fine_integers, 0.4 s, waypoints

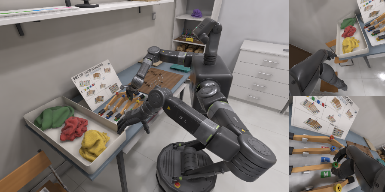R 502 -96 116, 2 -3 -100, 59 -81 3, 24, tips 15 26 124, 24 64 126, 6 66 125, -10 43 56, -22 42 51. L 356 382 294, 0 0 -100, -100 0 0, 96, tips 15 12 123, 21 -106 124, 4 -106 125, -13 -107 122, -28 -104 102. Base. Camera 233 851 806, 14 -81 -57, -99 -17 0
50215,-9587,11593,29554,9694,197,2371,1493,2632,12435,2365,6395,12551,615,6609,12531,-1044,4289,5618,-2209,4187,5148,35558,38203,29375,22186,-22177,6,9600,1509,1201,12308,2107,-10566,12423,400,-10620,12530,-1251,-10691,12154,-2811,-10438,10221,0,0,0

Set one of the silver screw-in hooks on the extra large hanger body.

50237,-9590,12411,29554,9693,200,3158,1496,2343,12432,2363,7004,12553,615,6949,12532,-935,3942,6434,-2096,3919,5824,35561,38197,29371,22185,-22175,10,9600,1509,1201,12308,2107,-10566,12423,400,-10620,12530,-1251,-10691,12154,-2811,-10438,10221,-5,0,0
